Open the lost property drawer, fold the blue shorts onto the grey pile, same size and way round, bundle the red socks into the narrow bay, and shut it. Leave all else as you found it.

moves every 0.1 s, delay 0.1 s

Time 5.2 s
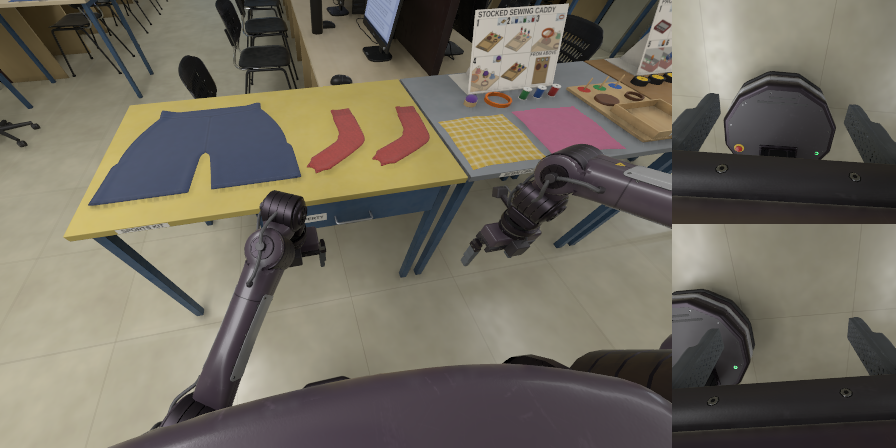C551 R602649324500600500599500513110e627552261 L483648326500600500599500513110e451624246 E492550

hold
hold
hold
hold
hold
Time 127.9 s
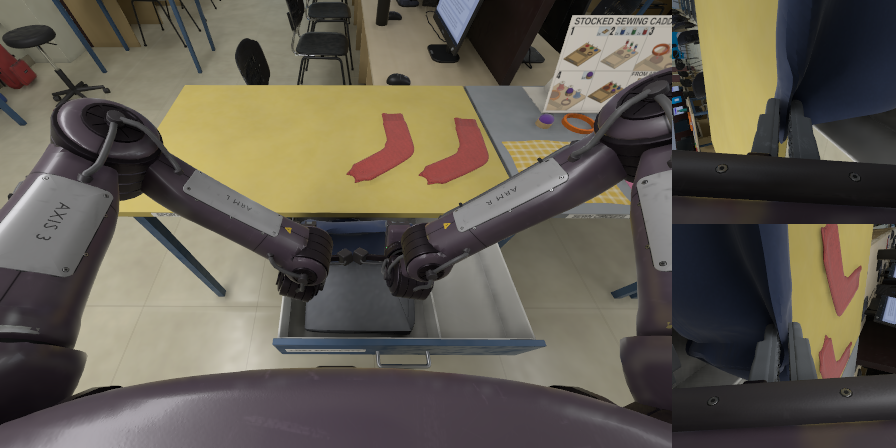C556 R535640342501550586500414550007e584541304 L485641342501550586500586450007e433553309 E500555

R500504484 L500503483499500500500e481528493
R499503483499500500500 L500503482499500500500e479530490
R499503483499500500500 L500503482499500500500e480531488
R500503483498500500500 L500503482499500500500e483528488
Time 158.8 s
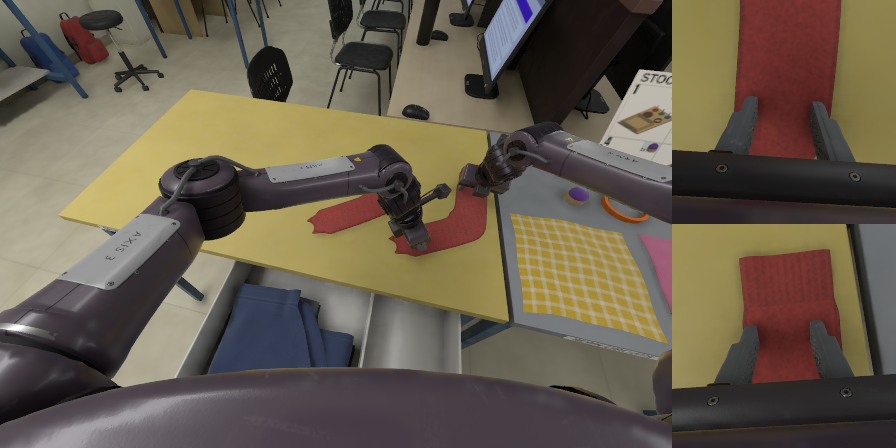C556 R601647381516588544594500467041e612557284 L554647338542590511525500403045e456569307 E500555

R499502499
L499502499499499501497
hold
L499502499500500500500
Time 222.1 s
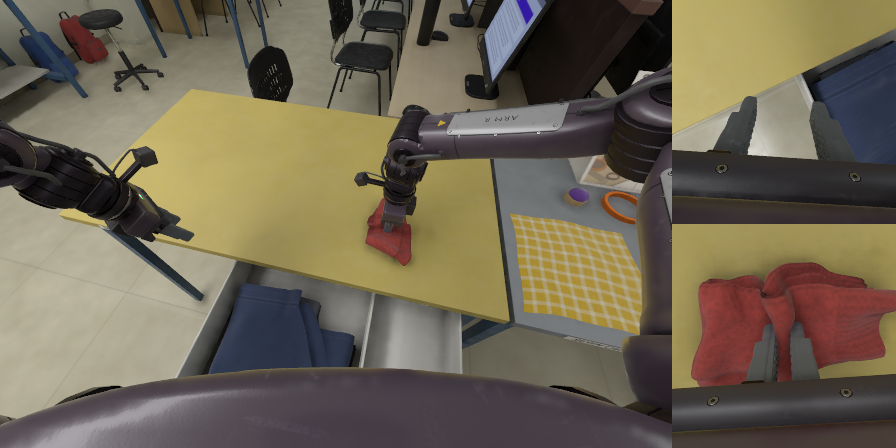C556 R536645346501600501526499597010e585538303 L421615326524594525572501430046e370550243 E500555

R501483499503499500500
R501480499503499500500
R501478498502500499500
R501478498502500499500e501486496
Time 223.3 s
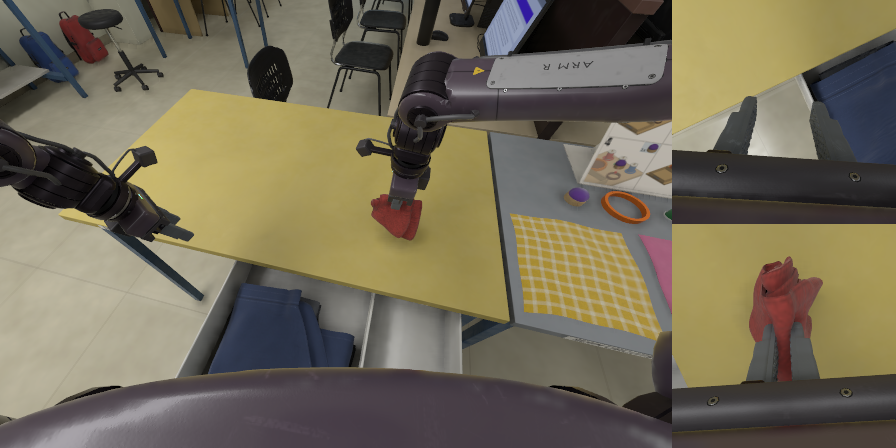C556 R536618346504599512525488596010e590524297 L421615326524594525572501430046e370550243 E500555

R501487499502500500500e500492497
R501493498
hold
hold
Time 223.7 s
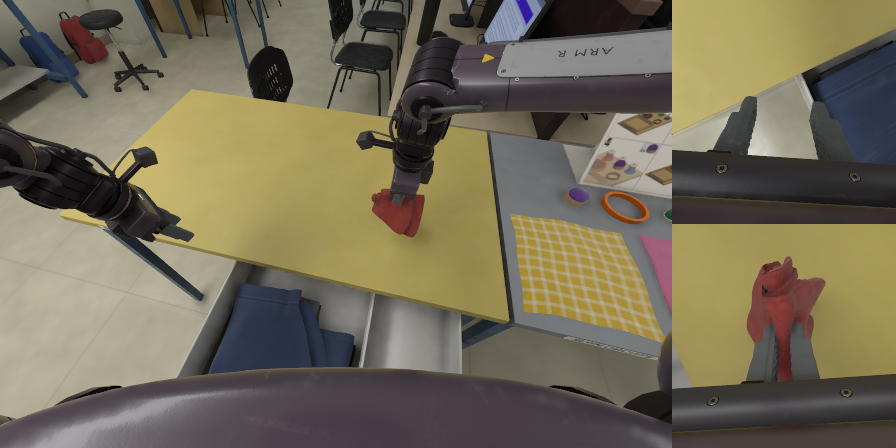C556 R536615346504599513525486596010e591522296 L421616326524594525572501430046e370550243 E500555

hold
hold
R501499499501500500500
hold
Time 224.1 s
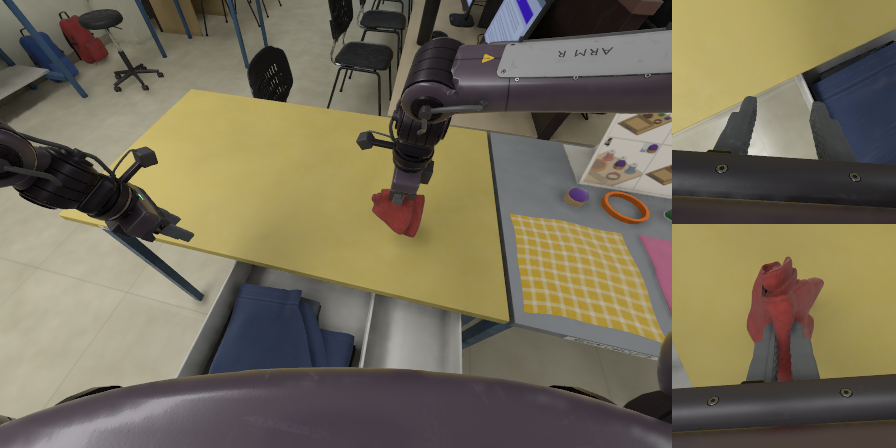C556 R536615346504599514525486596010e591522295 L421616326524594525572501430046e370550243 E500555

hold
hold
hold
hold
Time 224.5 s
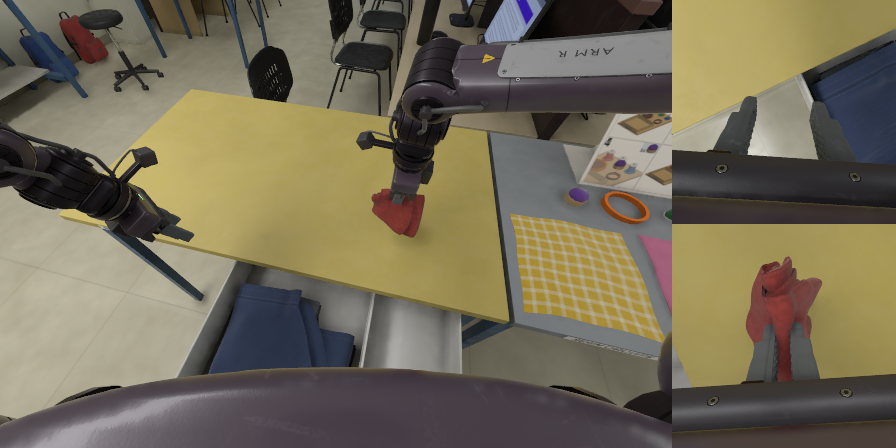C556 R536615346504599514525486596010e591522295 L421616326524594525572501430046e370550243 E500555

hold
hold
hold
hold
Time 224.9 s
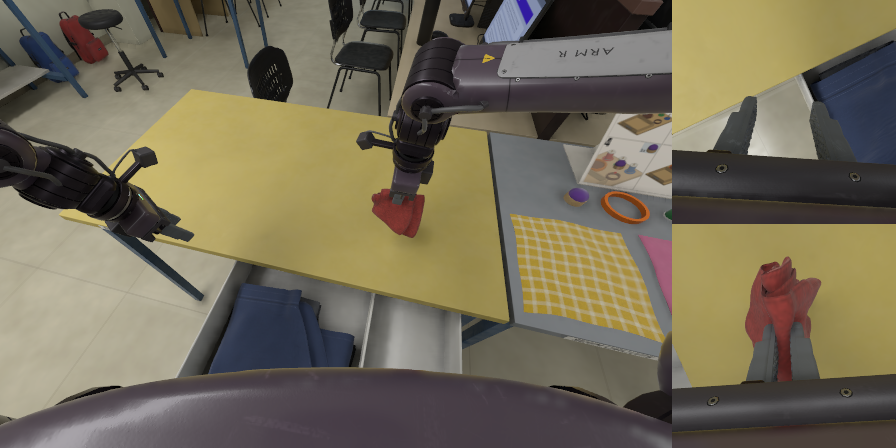C556 R536615346504599514525486596010e591522295 L421616326524594525572501430046e370550243 E500555

hold
hold
hold
B498502499
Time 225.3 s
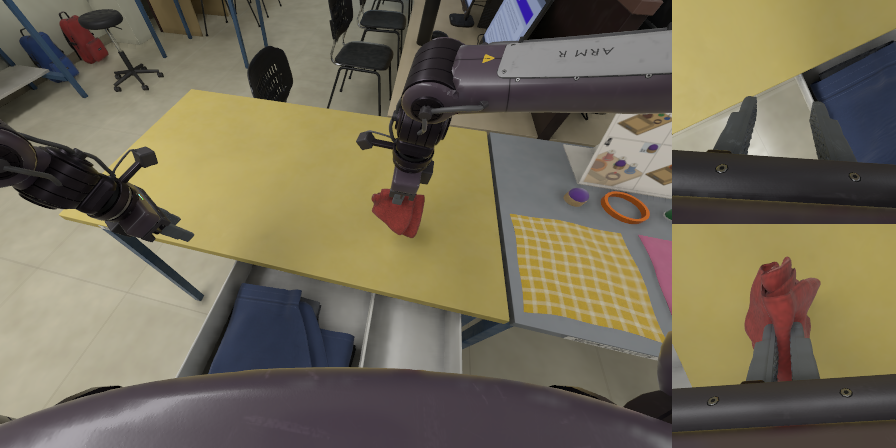C556 R536615346504599514525486596010e591522295 L421616326524594525572501430046e370550243 E500555

B492506496
B484513491
B475521486
B468527482
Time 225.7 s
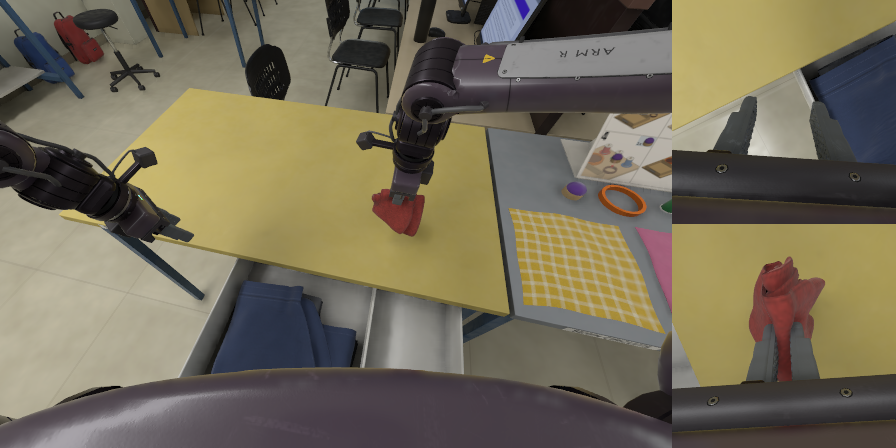C556 R536615345503599514525486596010e590521294 L421615325523594525572501430046e369550241 E500555

R498498497 B461532479
B457536477
B454539474
B452541473
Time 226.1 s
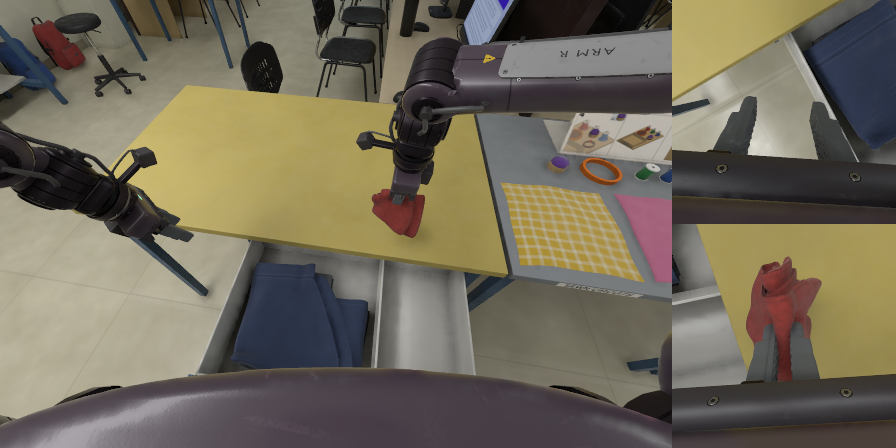C556 R536615346504599514525486596010e591522295 L421615326523594525572501430046e370550243 E500555

B450542472
B451541473
B454539474
B458536476
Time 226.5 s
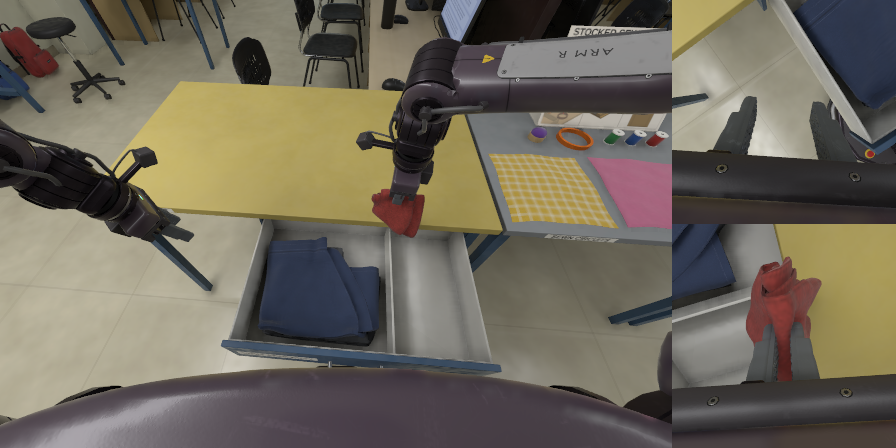C555 R536615346504599514525485596010e591522296 L421615326524594525572501430046e370550244 E500555

B463532479
B469526483
B475520487
B483514491
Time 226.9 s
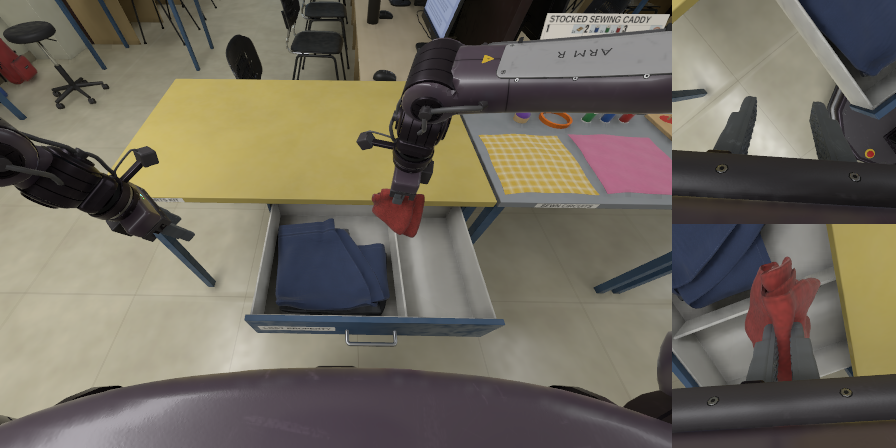C556 R537615346504599514525486596010e592522296 L422616326524594525572500430046e371550245 E500555

B492507495
hold
hold
hold
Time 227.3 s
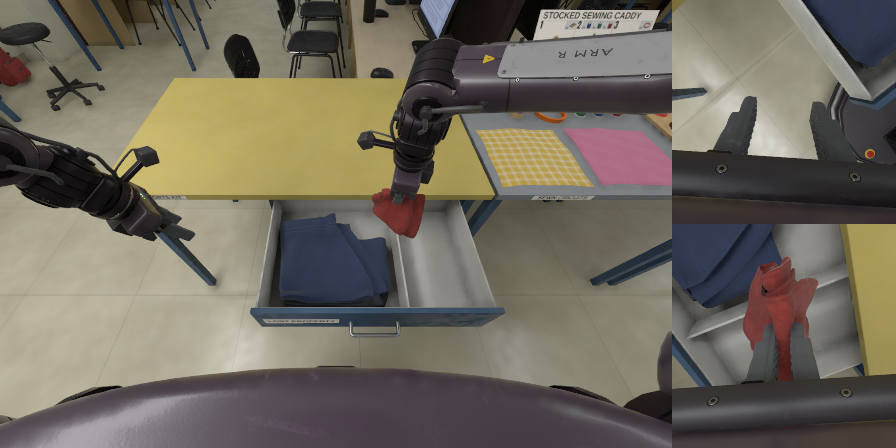C556 R536615346504599514525486596010e591522295 L422616326523594525572501430046e370550244 E500555

hold
hold
hold
hold
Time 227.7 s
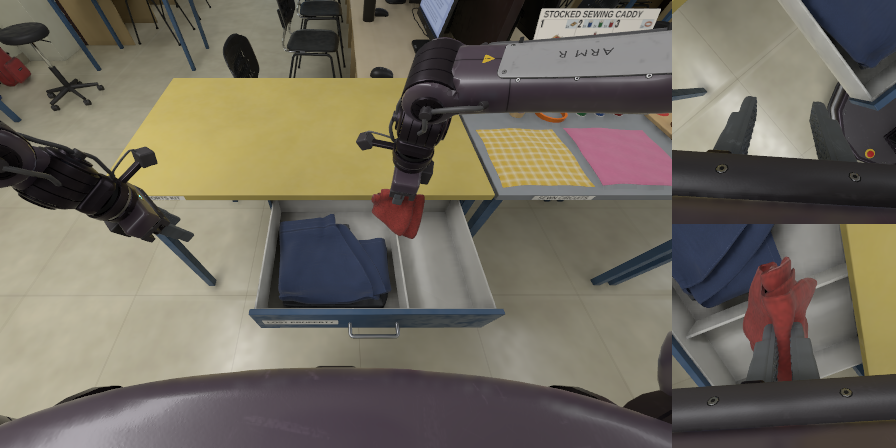C556 R536615346504599514525485596010e591522296 L421616326524594525572501430046e370550243 E500555

hold
hold
R515505502502497500500
R529511505503494500500
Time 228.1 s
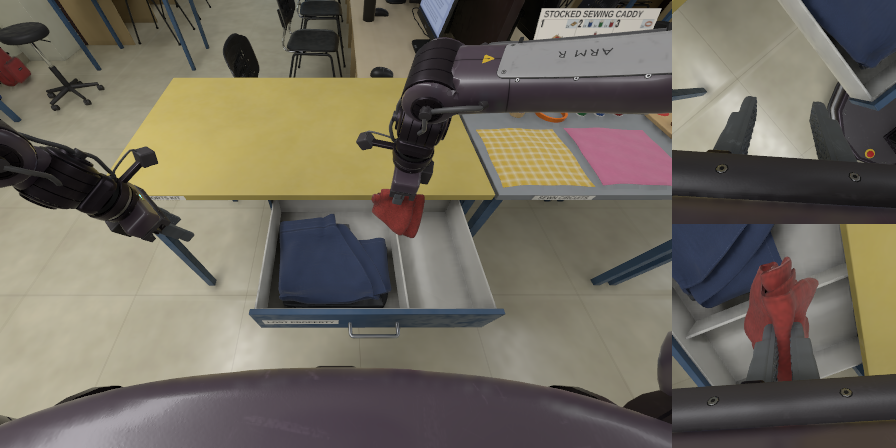C556 R539616346504599515523485596010e593522294 L421616326524594525572500430046e370550243 E500555

R536515507504493500500
R537516508505492500500
R535517509505491499500
R533518509505490499500
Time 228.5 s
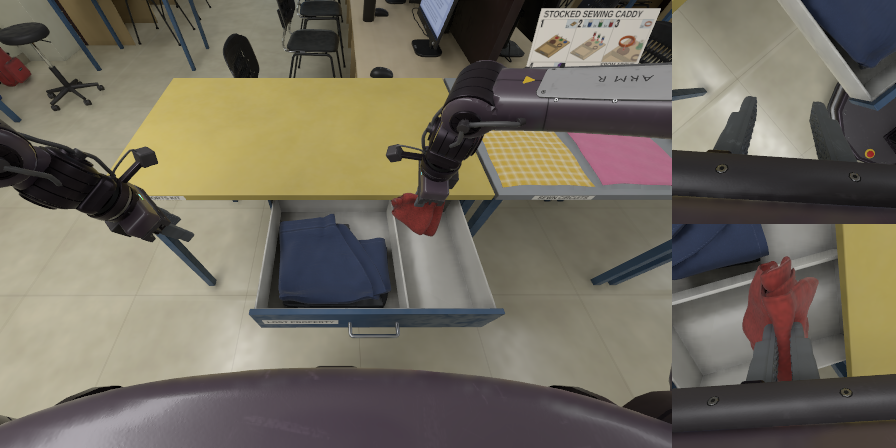C556 R554623350502598521511479597010e603527289 L421615326524594525572501430046e370550243 E500555

R530520510505492499500e520521490
R525521510506494500500e519527491
R519522509506496500500e512523495
R512522509505499500500
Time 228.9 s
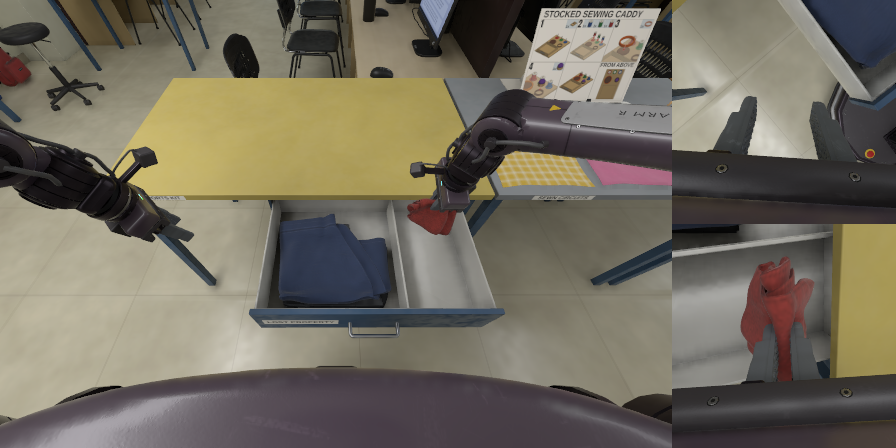C556 R565633355500596528501472596010e611536285 L421616326524594525572501430046e370550243 E500555

R505522509505500500500
R502523509506500500500e500520504
R500522508505500500500e500520503
R500521507505500500500e497515505
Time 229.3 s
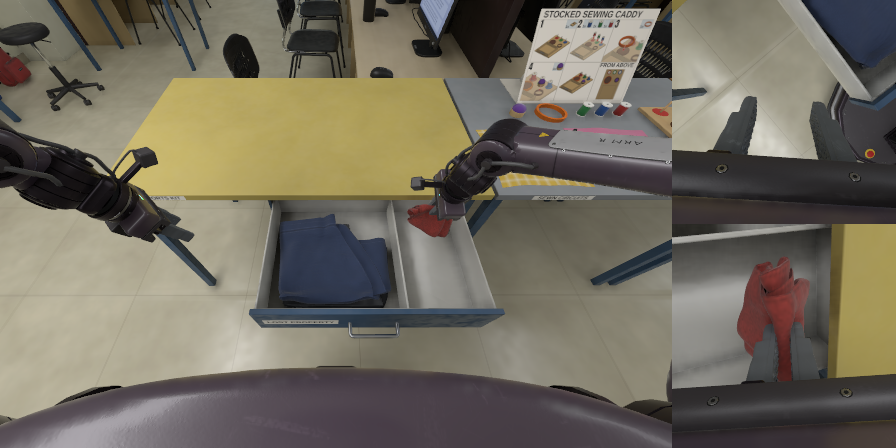C556 R567644359500594535501465594010e612544286 L421616326524594525572501430046e370550243 E500555

R499519506505500500500
R500518505504500500500
R500517504504500500500
R500516504504500500500
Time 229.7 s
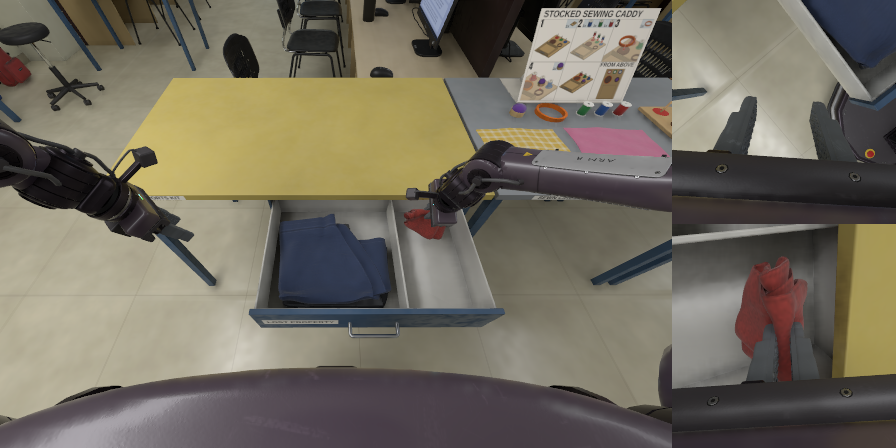C556 R566652362501591540501460591010e610548287 L421615326524594525572501430046e370550243 E500555

R501515504503500500500
R501512503503500500500
R501506501
hold
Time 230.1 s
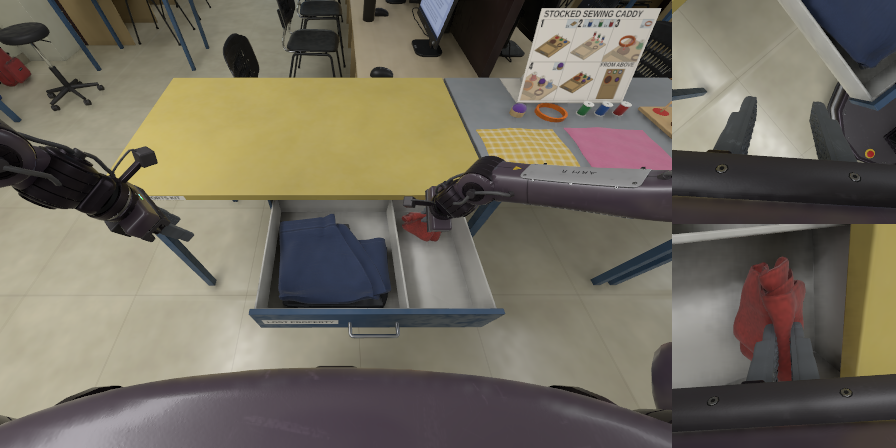C556 R566658363501590544501456590010e609552288 L421615326523594525572501430046e370550243 E500555

hold
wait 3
R500499500
hold
hold
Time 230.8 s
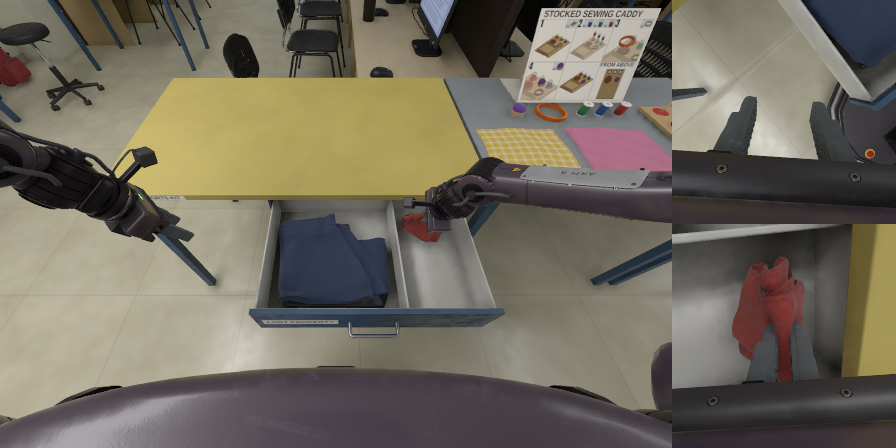C556 R566658364501590544501456590010e609551288 L421615326523594525572501430046e370550243 E500555

R500499499
hold
hold
hold
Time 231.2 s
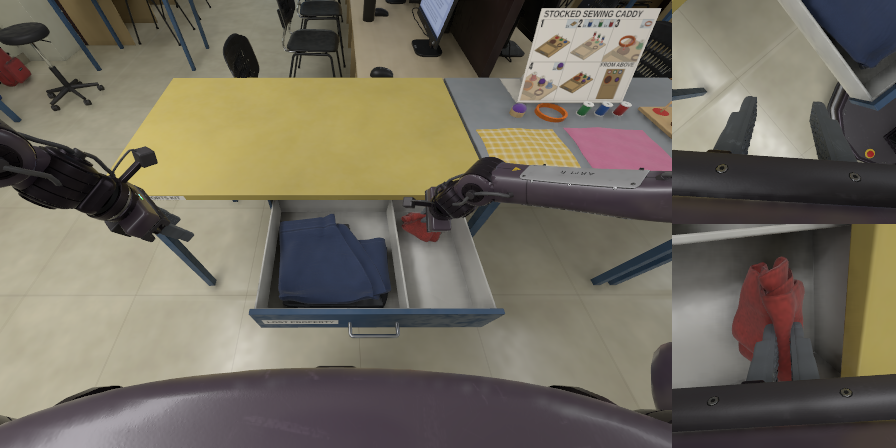C556 R566658364501590544501456590010e609551288 L421615326524594525572501430046e370550243 E500555

hold
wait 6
R501502502502499500500
R501505506504499500500
R501507507505500500500
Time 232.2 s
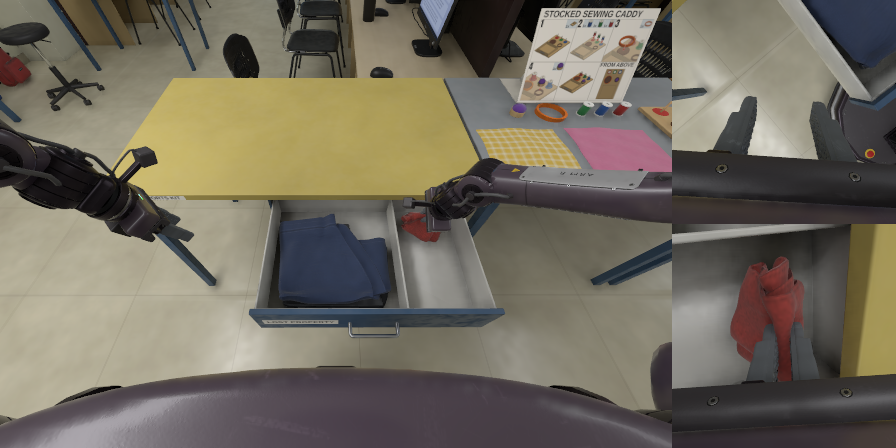C556 R566659365500589546500454589010e609552289 L421615326524594525572501430046e370550243 E500555

R501507506506500500500
R501508505506499501500e501510498
R502508504506499501500e501514497
R501508501506500500500e502511497
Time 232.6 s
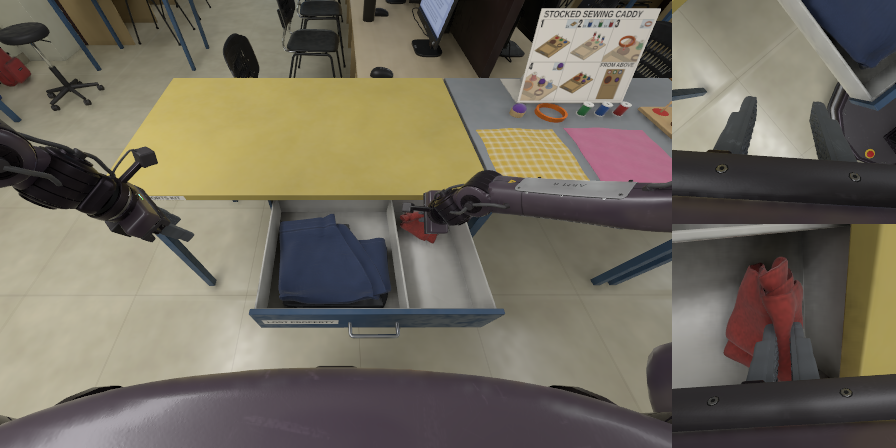C556 R567663368499585553500447585010e610556288 L421616326524594525572501430046e370550243 E500555

R501507497506500500500
R501506492506500500500
R501506488505500500500
R500505486505500500500e507508491
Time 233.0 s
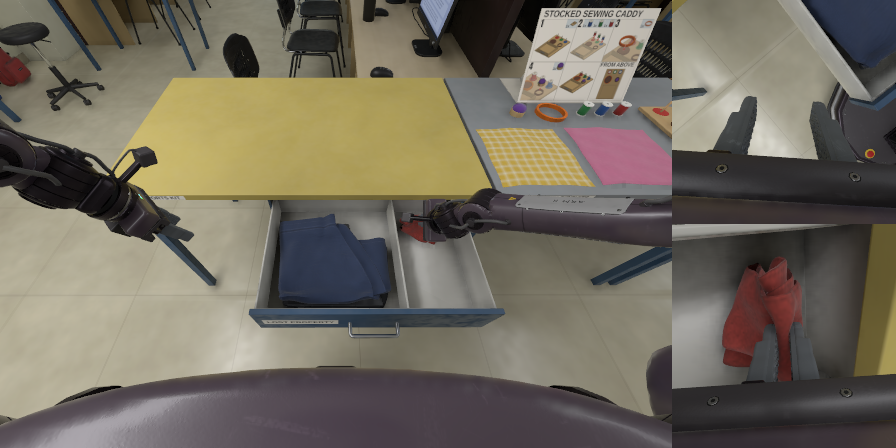C556 R567666365500580559500441580009e611559285 L421615326524594525572501430046e370550243 E500555

R500506483505500500500e509512487
R501505482505500500500
R501504482504500500500
R500504482e506506491
